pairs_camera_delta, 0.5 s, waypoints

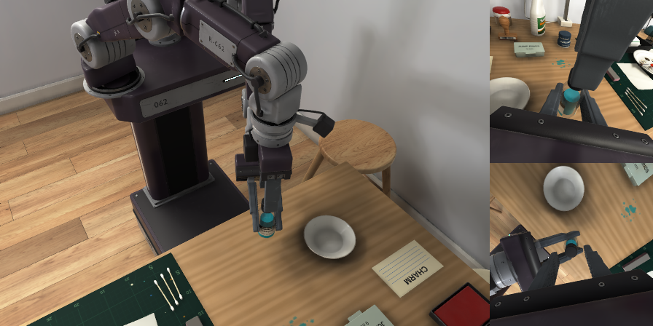R 44 57 742, 0 71 71, 10 70 -70, 48. L 44 123 794, 7 96 -26, -100 5 -6, 33. Camera 727, 0 -71 -71

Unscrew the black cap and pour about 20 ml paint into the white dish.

R: position x=+1 y=+16 z=+17 rotation rx=-0.4 ry=+0.0 rz=+0.0 | L: position x=+0 y=+0 z=+0 grip=-10
